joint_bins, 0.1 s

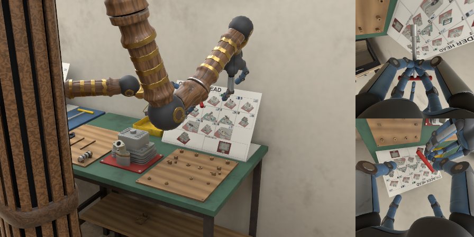R joints 13 13 -18 111 35 -102 -44, 652 -67 349, 23 53 -82, 36 73 57, 129, tips 0 -75 179, 74 0 179, 0 74 179, -75 0 179. L joints -51 -22 20 112 -21 -28 -43, 606 46 234, 87 -30 -40, 21 95 -25, 5, tips 0 12 175, 12 -2 176, 2 -12 176, -12 3 175. Torso joints 662. Base. Camera -500 -1137 807, 61 70 -36, 75 -66 0

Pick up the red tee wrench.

126 130 127 127 128 129 131 169 128 128 128 128 128 128 128 128 128 128 128 128 139 127 125 122 117 153 132 0 128 128 128 128 128 128 128 128 128 128 128 128 128 128 128 128
